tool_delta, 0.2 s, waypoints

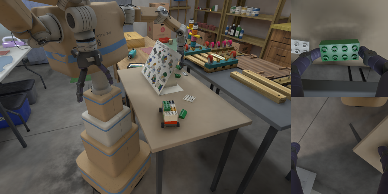R -190 297 525, 0 100 0, 57 0 82, 126, tips 0 -74 146, 0 74 147. L 278 562 1363, 0 100 0, -40 0 92, 57, tips 0 38 146, 0 -36 146. Base. Camera 604, -2 54 84, 100 3 0

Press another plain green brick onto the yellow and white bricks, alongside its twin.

R500500500500500500500i500500500 L512462475500500500484t500468490i500544483 B500500500
